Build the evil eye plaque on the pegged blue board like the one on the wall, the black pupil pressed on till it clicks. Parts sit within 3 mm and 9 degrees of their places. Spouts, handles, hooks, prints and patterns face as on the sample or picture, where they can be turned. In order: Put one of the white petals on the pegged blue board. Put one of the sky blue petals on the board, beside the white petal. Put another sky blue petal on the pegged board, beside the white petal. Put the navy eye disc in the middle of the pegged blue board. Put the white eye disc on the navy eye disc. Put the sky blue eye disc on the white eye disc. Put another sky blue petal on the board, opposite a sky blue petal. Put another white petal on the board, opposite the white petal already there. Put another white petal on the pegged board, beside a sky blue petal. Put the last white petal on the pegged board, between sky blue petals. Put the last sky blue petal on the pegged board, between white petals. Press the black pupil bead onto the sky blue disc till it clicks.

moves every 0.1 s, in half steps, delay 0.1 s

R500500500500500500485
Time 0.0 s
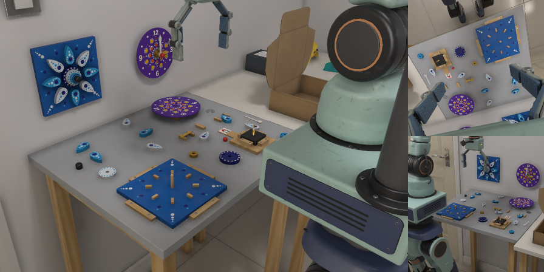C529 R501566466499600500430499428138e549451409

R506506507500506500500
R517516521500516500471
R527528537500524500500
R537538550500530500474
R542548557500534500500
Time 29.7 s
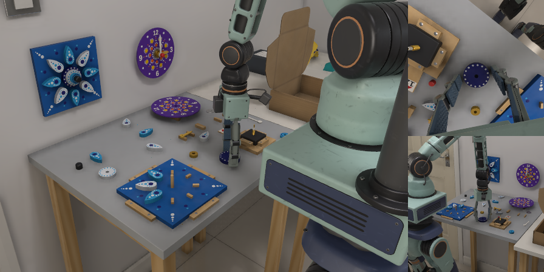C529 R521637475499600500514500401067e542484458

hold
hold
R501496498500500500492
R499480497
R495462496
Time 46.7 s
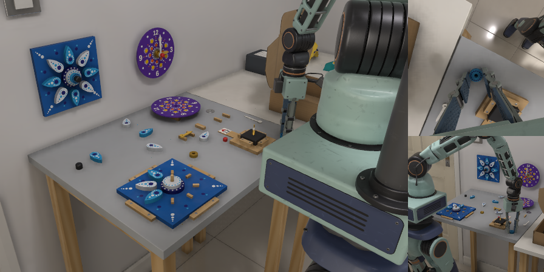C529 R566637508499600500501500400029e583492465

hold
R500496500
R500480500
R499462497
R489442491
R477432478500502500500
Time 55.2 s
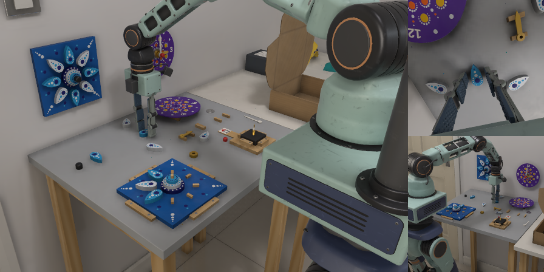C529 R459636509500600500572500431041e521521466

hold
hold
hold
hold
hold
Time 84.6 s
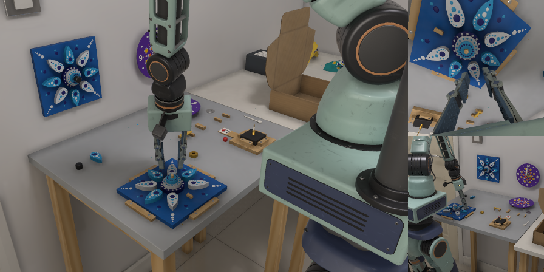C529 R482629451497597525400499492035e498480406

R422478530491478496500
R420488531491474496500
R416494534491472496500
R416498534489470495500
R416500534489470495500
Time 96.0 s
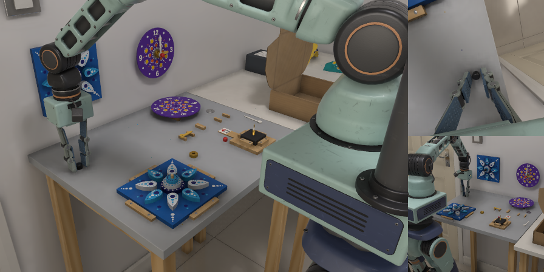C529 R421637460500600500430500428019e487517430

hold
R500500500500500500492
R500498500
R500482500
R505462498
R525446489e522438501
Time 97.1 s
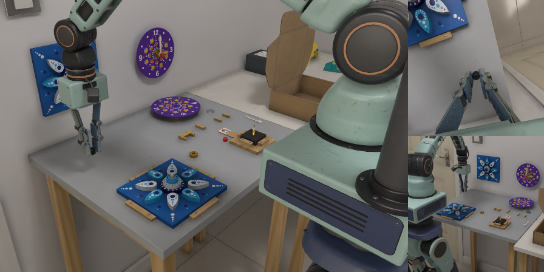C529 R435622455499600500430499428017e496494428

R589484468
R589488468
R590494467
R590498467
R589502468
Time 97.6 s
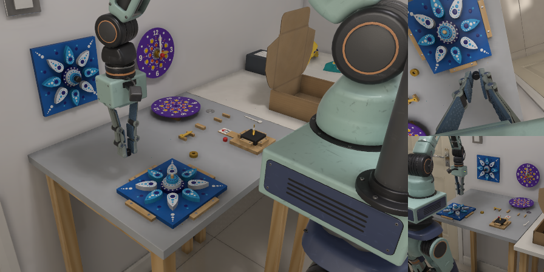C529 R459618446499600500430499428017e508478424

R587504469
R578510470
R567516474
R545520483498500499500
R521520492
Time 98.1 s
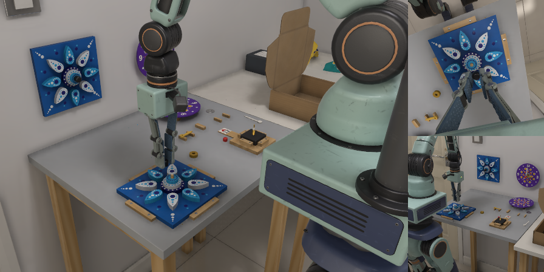C529 R482620438499600500430500428017e515470422

R508514497
hold
R500500500
hold
R500502500
R500504500
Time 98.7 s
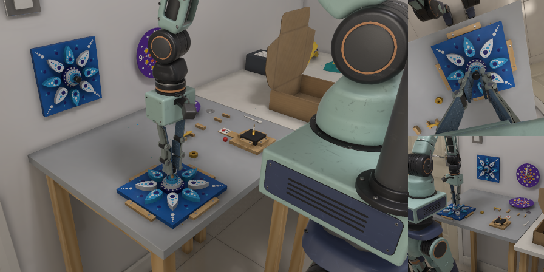C529 R484623437499600500430499428017e514471423

R499508497
R499510497
R500510500
R500510500
R500510500
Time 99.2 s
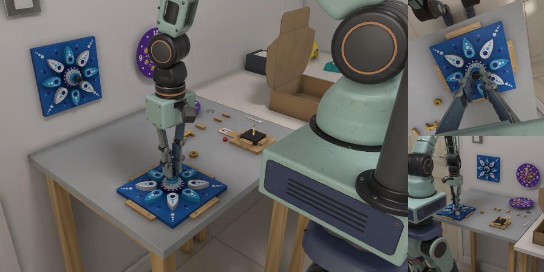C529 R484625436499600500430499428017e513473423

R500508500
R500506500
hold
hold
R500502500
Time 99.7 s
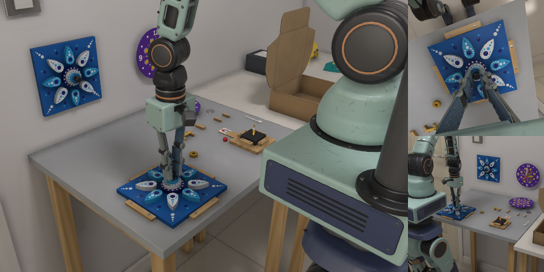C529 R484627436499600500430499428017e511474424

hold
R500502500500500500510
R500502500500500500506
hold
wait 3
R500484500
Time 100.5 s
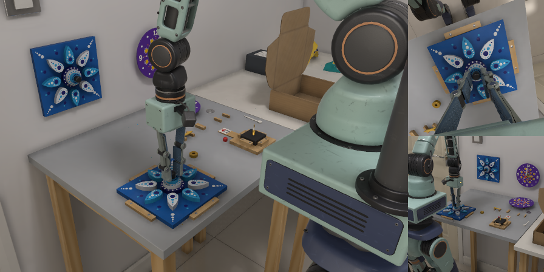C529 R484627436499600500430499428023e511474424

R499472502500500500477
R499478502
R500494500
hold
hold
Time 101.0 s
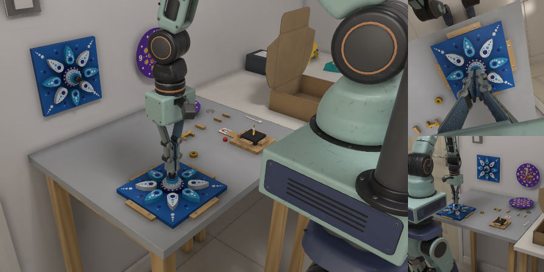C529 R484623436499600500430499428000e514471423

hold
hold
R500506500
R500512500
R500512500
R500510500
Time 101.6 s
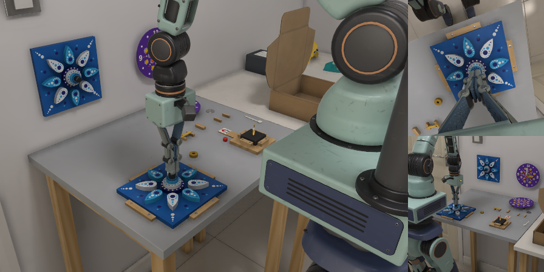C529 R484624436499600500430499428000e513472423

R500512500
R500514500
R500516500
R500518500
R500520500
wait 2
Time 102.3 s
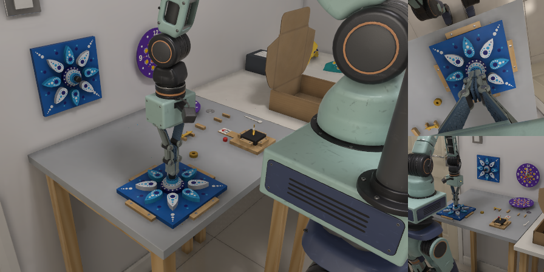C529 R484625436499600500430499428000e512473424

R500508500
R500498500500500500507
R500494500
R500492500500500500526
R500494500
hold
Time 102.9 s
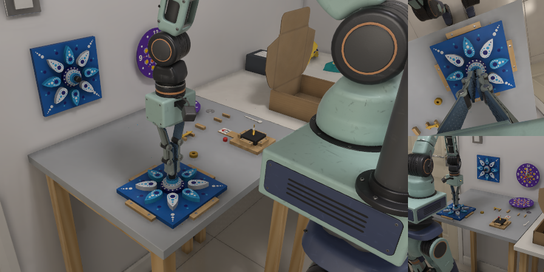C529 R484624436499600500430499428009e513472423

hold
hold
R500508500
R500516500
R500514500
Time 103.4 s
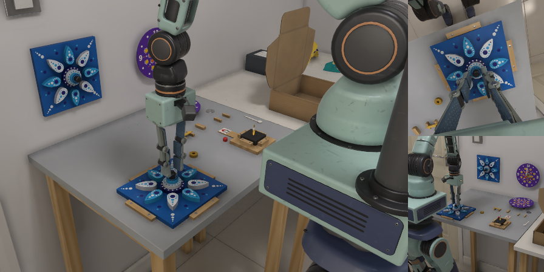C529 R484624436499600500430499428026e513472423

R500508500
hold
hold
R500500500500500500483
hold
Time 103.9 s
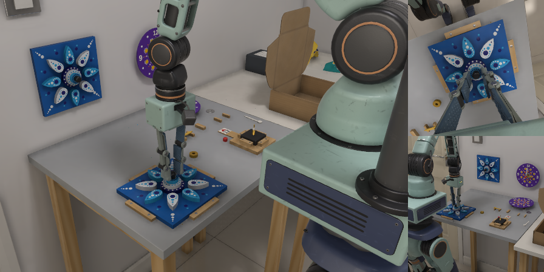C529 R484626436499600500430499428026e512474424

hold
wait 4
R500500500
R500498500
hold
hold
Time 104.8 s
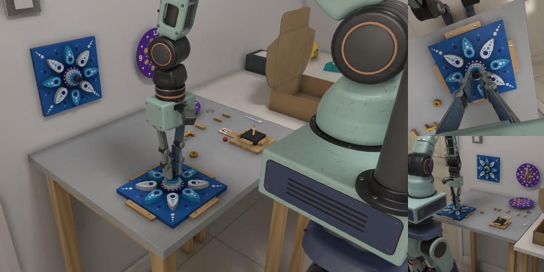C529 R484626436499600500430499428016e512474424

R500500500
R500500500500500500511
hold
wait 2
R500498500500500500515
R500484500
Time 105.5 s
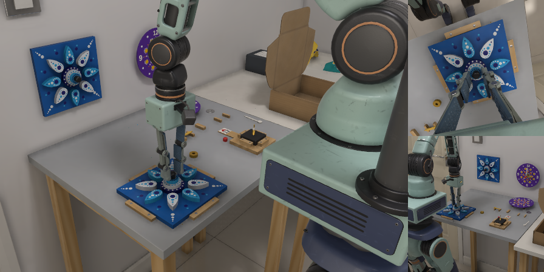C529 R484626436499600500430499428027e512474424

R500464500500500500529
R500442500
R500424500500500500534
R500418500
R500418500500500500527
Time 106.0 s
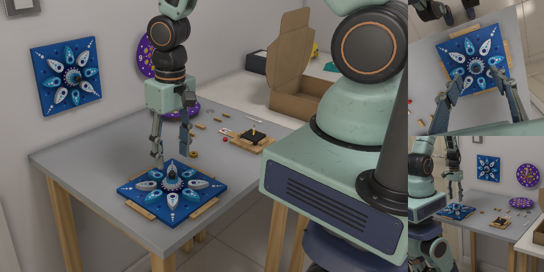C529 R484614436499600500430499428073e520465419

R500436500
R500456500
R500478500
hold
hold
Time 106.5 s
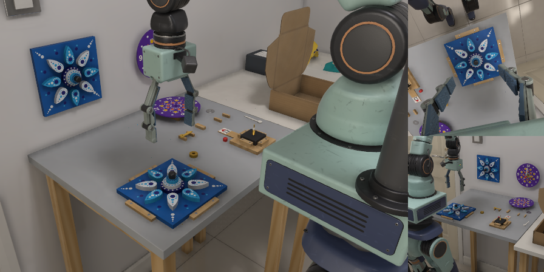C529 R484598436499600500431499428100e531458413

hold
hold
hold
hold
hold
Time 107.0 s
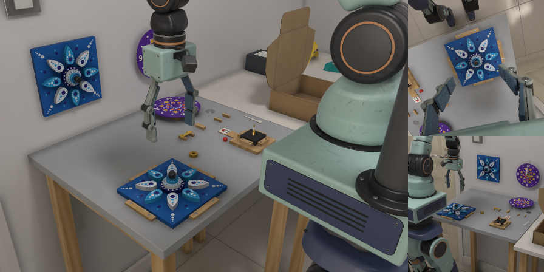C529 R484599436499600500430499428100e531458413

hold
hold
hold
hold
hold
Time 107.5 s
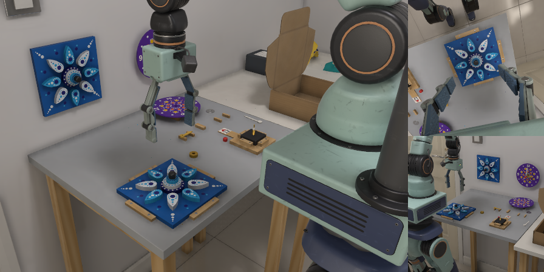C529 R484599436499600500430499428100e531458413

done
